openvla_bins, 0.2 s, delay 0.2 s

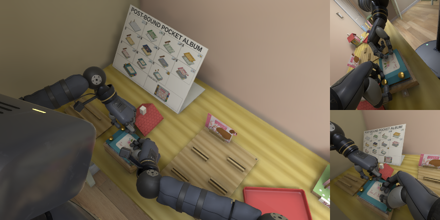R -109 132 905, -60 11 79, 54 -68 50, 8, tips 15 35 124, 23 58 126, 6 58 125, -10 40 66, -21 39 60. L -149 71 975, -3 60 80, -85 -44 30, 11, tips 18 -28 107, 17 -66 108, 7 -44 73, -9 -40 64, -21 -39 58. Base. Camera 896, 2 -60 -80

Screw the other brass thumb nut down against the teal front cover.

128 128 128 128 128 128 23 128 128 128 128 128 128 128 128 128 128 128 128 128 128 128 128 128 128 129 86 70 30 128 128 128 128 128 128 128 128 129 128 128 128 128 128 128 128 128 128
